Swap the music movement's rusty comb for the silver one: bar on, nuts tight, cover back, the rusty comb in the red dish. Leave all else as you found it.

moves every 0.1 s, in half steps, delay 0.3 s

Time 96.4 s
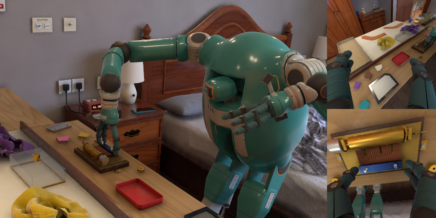C518 R462648581500600500446500584103t500440646i512561647m488561647e463575655 L551584483410542492499517599126t500575645i512426647m488426647e659607500

Rt500504501i500498501m500500501
R501500502t500511501i500493501m500495501
Rm500493501
Rt500515500i500489500m500490500
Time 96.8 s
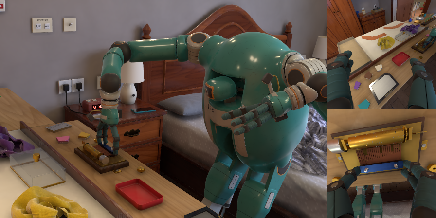C518 R462648581500600500446500584094t500443646i512555647m488554647e463575655 L551584483410542492499517599126t500575645i512426647m488426647e659607500

Ri500488500
Rm500494499
Rt500514500i500487500
hold
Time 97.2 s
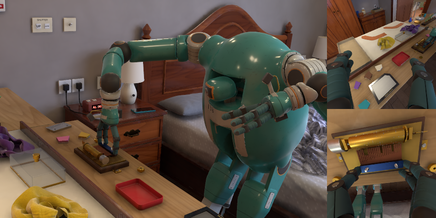C518 R463647581500600500446500584087t500446646i512554647m488547648e463575655 L551584483410542492499517599126t500575645i512426647m488426647e659607500

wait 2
R499492502
R499482502
R497470503t500512500i500488500m500501500e499478502
R494464500t500511500i500489500
R480456489m500502500
